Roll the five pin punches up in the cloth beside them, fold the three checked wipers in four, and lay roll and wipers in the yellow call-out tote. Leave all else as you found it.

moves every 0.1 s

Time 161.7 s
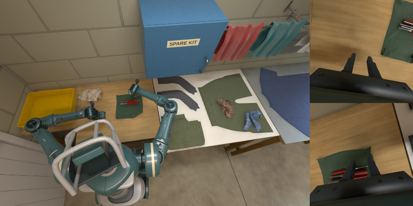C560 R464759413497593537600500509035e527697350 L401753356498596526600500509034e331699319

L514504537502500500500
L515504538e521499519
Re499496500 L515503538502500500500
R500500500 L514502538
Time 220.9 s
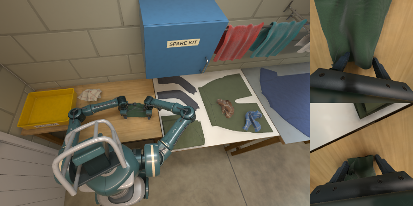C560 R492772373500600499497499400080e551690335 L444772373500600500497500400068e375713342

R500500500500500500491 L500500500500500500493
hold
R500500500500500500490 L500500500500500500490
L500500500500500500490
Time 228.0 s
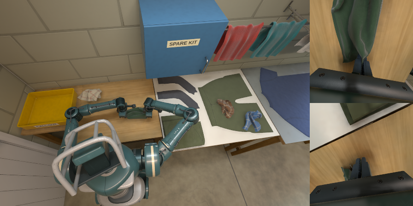C560 R492766366500600499497499400005e554687331 L444765365500600500497500400004e372709342

R500493502 L500494501
R500493502 L500493501
R500493502 L500493501
R500493501 L500494501
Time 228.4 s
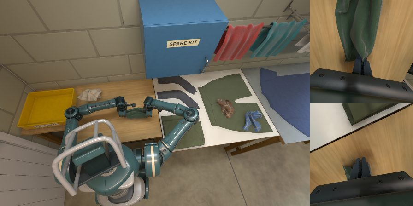C560 R492763366500600499497499400005e554686331 L444763366500600500497500400004e372708342

R500494501 L500494502
R500494501 L500494502
hold
R500498500
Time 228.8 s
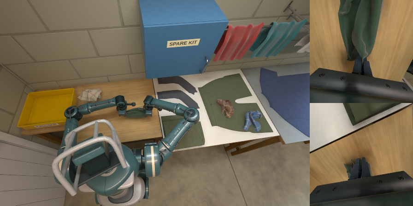C560 R492761367500600499497499400005e554685331 L444761367500600500497500400004e372707342

L500499499
hold
hold
hold
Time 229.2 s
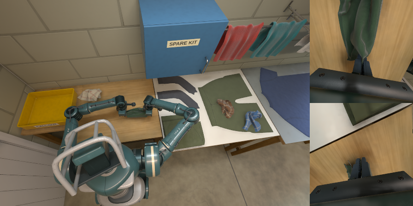C560 R492761367500600499497499400005e554685331 L444761366500600500497500400004e372707342

hold
L501500500500500494500
L502500500500500487500
L502499500500500483500
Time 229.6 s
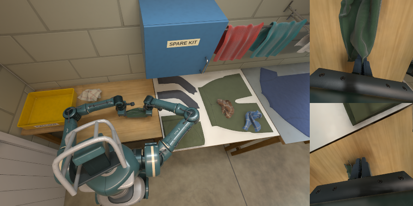C560 R492761367500600499497499400005e554685331 L444761367509600500497500400004e368709341

L502499500500500483500
L502499499500500484500
L502500499500500484500
L502500500499500484500
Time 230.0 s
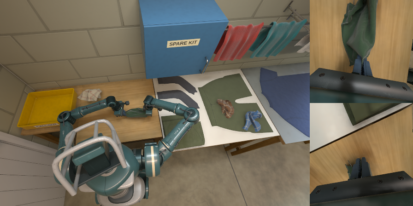C560 R492761367500600499497499400005e554685331 L445761366534594500497501400004e358716337

L502499500499501484500
L502499500500500484500
L502499499500500484500e483515486
L503499499500500483500
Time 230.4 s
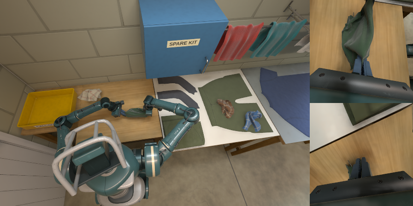C560 R492761367500600499497499400005e554685331 L446760367555584499497500400004e350723331

L503498499499500484500
L501499500500500490500
hold
hold
